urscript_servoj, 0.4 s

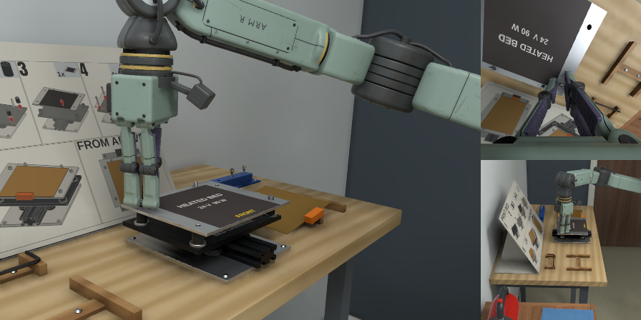R joints -41 104 -83 58 -82 103 -141, 437 604 86, 0 0 -100, -88 47 0, 13. Torso joints 585. Base. Camera -159 628 259, 95 -24 -21, -23 -97 5
servoj([-0.7103, 1.8142, -1.4468, 1.0169, -1.4277, 1.8015, -2.4656])
rq_move(227)
set_torso([0.585])
set_base([0.000, 0.000, 0.0000])

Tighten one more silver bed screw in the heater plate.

servoj([-0.7136, 1.8209, -1.4590, 1.0129, -1.4152, 1.7945, -2.1406])
rq_move(255)
set_base([0.000, 0.000, -0.0001])
